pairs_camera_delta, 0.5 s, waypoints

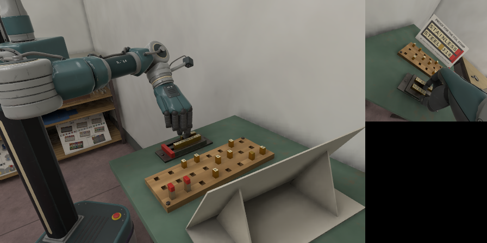R 0 32 664, 9 91 42, 50 32 -81, 6, tips 15 31 124, 16 61 126, 6 44 67, -10 41 60, -21 40 54. Camera 353, -9 -90 -43

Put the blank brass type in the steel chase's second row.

position x=+43 y=-3 z=-35 rotation rx=+0.3 ry=-0.4 rz=-0.4 grip=+1 thumb thumb_x=+0 thumb_y=-1 thumb_z=+0 index index_x=-1 index_y=+3 index_z=+0 middle middle_x=+0 middle_y=+0 middle_z=+5 ring ring_x=+0 ring_y=+0 ring_z=+2 little little_x=+0 little_y=+0 little_z=+3
